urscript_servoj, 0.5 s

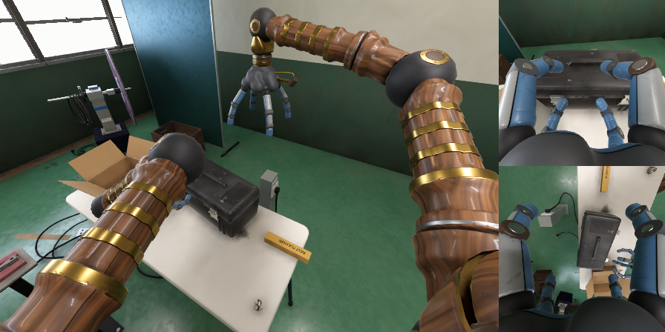R joints 35 110 -89 71 109 -98 -53, 803 -236 507, 0 0 -100, 0 100 0, 195, tips 0 -110 179, 109 0 179, 0 109 179, -109 0 179. L joints -31 97 128 99 -35 -97 -2, 816 95 235, 56 -75 -35, -42 -62 66, 100, tips 0 60 179, 60 0 179, 0 -59 179, -60 0 179. Torso joints 329. Camera 122 -23 846, 76 -19 -62, -25 -97 0
servoj([0.6129, 1.9261, -1.5448, 1.2315, 1.8975, -1.7068, -0.9255]) # right
rq_move(0) # right
set_thumb([0.000, -0.110, 0.179]) # right
set_index([0.109, 0.000, 0.179]) # right
set_middle([0.000, 0.109, 0.179]) # right
set_ring([-0.109, 0.000, 0.179]) # right
servoj([-0.5486, 1.6915, 2.2427, 1.7312, -0.6064, -1.7008, -0.0273]) # left
rq_move(125) # left
set_thumb([0.000, 0.060, 0.179]) # left
set_index([0.060, 0.000, 0.179]) # left
set_middle([0.000, -0.059, 0.179]) # left
set_ring([-0.060, 0.000, 0.179]) # left
set_torso([0.329])

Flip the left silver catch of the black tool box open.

servoj([0.6136, 1.9277, -1.5400, 1.2299, 1.8978, -1.7121, -0.9261]) # right
servoj([-0.5010, 1.6372, 2.2589, 1.5720, -0.5868, -1.6185, 0.0128]) # left
rq_move(124) # left
set_middle([0.000, -0.060, 0.179]) # left
set_torso([0.327])
